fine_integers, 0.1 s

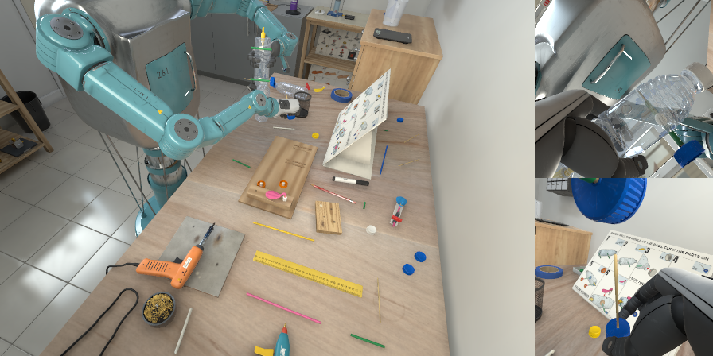R 483 202 913, 2 60 -80, 87 39 31, 14, tips 16 27 124, 15 68 125, 7 44 66. L 365 192 1088, 39 -92 8, 92 39 0, 21, tips 20 -29 123, 21 -66 125, 4 -63 124. Base. Camera 666 -668 1471, -19 67 -72, 94 34 7
48293,20240,91290,-13730,-23581,-7969,1373,1559,2738,12447,1514,6834,12549,667,4388,6609,36452,19200,108805,8600,13019,-9312,2129,2044,-2853,12291,2058,-6645,12458,441,-6318,12378,0,0,0

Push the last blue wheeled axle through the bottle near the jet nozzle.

49448,19733,95107,-13220,-24891,-9251,56,1570,3295,12328,1590,6207,12434,668,4399,6588,36763,18927,108803,8599,13027,-9305,659,2167,-3761,12089,1997,-5784,12262,442,-6323,12374,-3,4,0
